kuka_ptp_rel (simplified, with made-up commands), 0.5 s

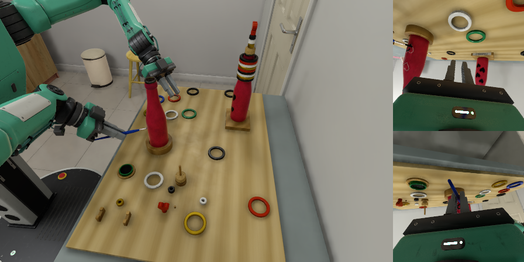R joints 99 23 -114 132 -144 74 -76, 489 -3 72, 65 25 -72, -35 94 1, 8. L joints 105 56 -118 116 57 -25 42, 635 177 120, 60 -51 -61, 65 76 -1, 16. Torso joints 550. Base. Camera 763 -465 542, -5 73 -69, 100 8 1

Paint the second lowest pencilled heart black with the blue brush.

R: PTP_REL {A1 1.12, A2 -0.09, A3 1.06, A4 -0.31, A5 1.94, A6 -0.23, A7 -0.78}
R: GRIP(0.1)
